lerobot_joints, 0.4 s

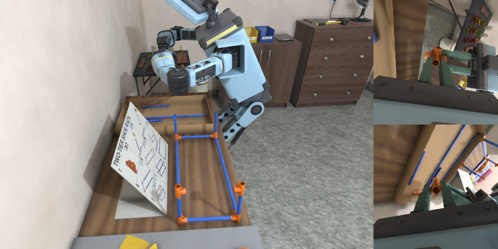R joints 112 43 -84 123 -82 50 30, 416 -15 208, 0 71 -70, -72 49 50, 23. L joints 113 45 -83 123 -81 51 -105, 418 26 215, 1 -71 -71, 0 -71 71, 16. Torso joints 389. Base. Camera 306 1465 770, -1 -83 -55, -100 4 -3
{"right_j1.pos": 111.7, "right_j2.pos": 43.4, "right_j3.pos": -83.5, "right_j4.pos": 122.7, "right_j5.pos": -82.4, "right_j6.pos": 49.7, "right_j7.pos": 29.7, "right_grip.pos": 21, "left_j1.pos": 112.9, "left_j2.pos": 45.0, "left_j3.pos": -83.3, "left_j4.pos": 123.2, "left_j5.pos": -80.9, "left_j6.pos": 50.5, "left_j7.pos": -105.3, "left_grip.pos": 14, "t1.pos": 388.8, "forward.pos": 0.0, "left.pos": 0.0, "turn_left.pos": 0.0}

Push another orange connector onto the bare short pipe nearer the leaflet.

{"right_j1.pos": 111.7, "right_j2.pos": 43.4, "right_j3.pos": -83.6, "right_j4.pos": 122.8, "right_j5.pos": -82.5, "right_j6.pos": 49.7, "right_j7.pos": 29.8, "right_grip.pos": 0, "left_j1.pos": 112.9, "left_j2.pos": 45.1, "left_j3.pos": -83.3, "left_j4.pos": 123.2, "left_j5.pos": -80.9, "left_j6.pos": 50.5, "left_j7.pos": -105.3, "left_grip.pos": 0, "t1.pos": 388.9, "forward.pos": 0.0, "left.pos": 0.1, "turn_left.pos": 0.0}
